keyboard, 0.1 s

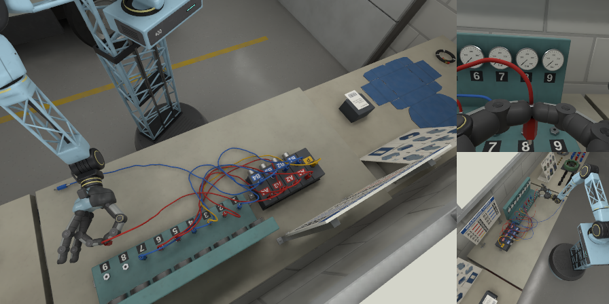R -329 738 51, 40 5 -92, -92 -1 -40, 0, tips 0 -14 158, 30 99 174, 0 9 160, -30 99 175. Base. Camera 907, 6 89 44, 100 -6 0

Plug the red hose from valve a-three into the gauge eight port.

> d8 f6 s16 thumb 0 1 -1 index 0 -2 0 middle 0 -1 -1
